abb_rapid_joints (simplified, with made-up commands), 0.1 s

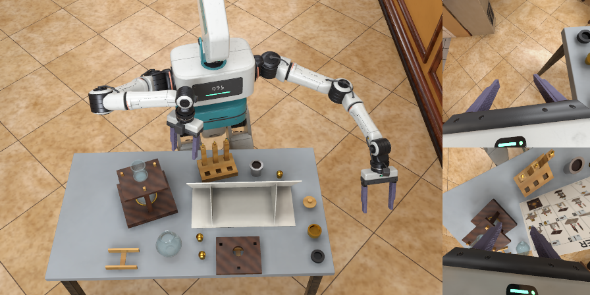R joints 126 42 -95 120 -66 99 -63, 360 -177 271, 13 -12 -99, 65 76 -1, 80. L joints 76 58 -77 54 -91 57 -11, 650 534 71, 50 -3 -86, -7 -100 0, 96. Torso joints 248. Base. Camera 1440 -228 1655, -61 11 -79, 20 98 -2
T_ROB_R: MoveAbsJ [126.1,42.2,-94.5,119.8,-65.6,98.9,-62.8], v10, fine, tool0;
T_ROB_R: g_MoveTo 80.4;
T_ROB_L: MoveAbsJ [76.1,58.4,-76.7,53.6,-91.1,57.1,-11.1], v10, fine, tool0;
T_ROB_L: g_MoveTo 95.8;
Set_torso [247.7];
Set_base [0.0,0.0,0.0];

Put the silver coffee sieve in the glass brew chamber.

T_ROB_R: MoveAbsJ [123.3,34.3,-95.0,118.2,-65.8,93.7,-57.0], v400, fine, tool0;
T_ROB_L: MoveAbsJ [76.1,58.4,-76.7,53.6,-91.0,57.1,-11.2], v10, fine, tool0;
